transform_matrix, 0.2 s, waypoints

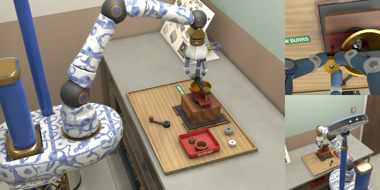R 573 53 186, 1 1 -100, -59 -81 -1, 17, tips 0 -17 146, 14 3 145, -11 14 145. Base. Camera -11 -1308 1115, 20 80 -57, 96 -28 -6
matrix: 0.809 -0.588 0.007 0.573 -0.588 -0.809 0.006 0.053 0.002 -0.009 -1.000 0.186; gripper: 0.017; thumb: 0.000 -0.017 0.146; index: 0.014 0.003 0.145; middle: -0.011 0.014 0.145
base: 0.000 0.000 0.000

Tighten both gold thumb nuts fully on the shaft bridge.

matrix: 0.808 -0.589 0.004 0.571 -0.589 -0.808 0.007 0.055 0.000 -0.008 -1.000 0.187; gripper: 0.004; thumb: 0.000 -0.014 0.145; index: 0.011 0.002 0.144; middle: -0.008 0.011 0.144
